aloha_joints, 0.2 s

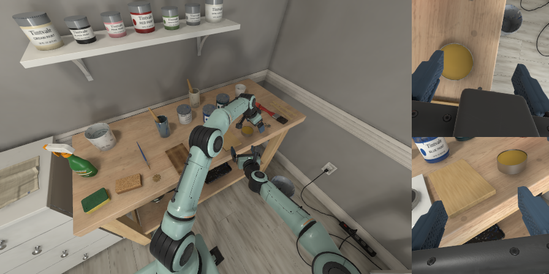R joints -18 69 46 84 30 -22 88, 389 380 76, 42 84 -34, 90 -45 0, 94. L joints 25 32 4 54 -3 52 -29, 538 462 109, 50 0 -87, 0 -100 0, 94. Torso joints 286. Camera -5 67 707, 33 57 -75, 87 -50 0
[0.443, 0.561, 0.073, 0.941, -0.056, 0.901, -0.505, 1.00, -0.317, 1.205, 0.808, 1.464, 0.525, -0.378, 1.541, 1.00, 0.286]

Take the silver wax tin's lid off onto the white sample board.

[0.411, 0.539, 0.064, 0.955, -0.071, 0.911, -0.472, 1.00, -0.318, 1.205, 0.807, 1.463, 0.526, -0.378, 1.541, 1.00, 0.286]
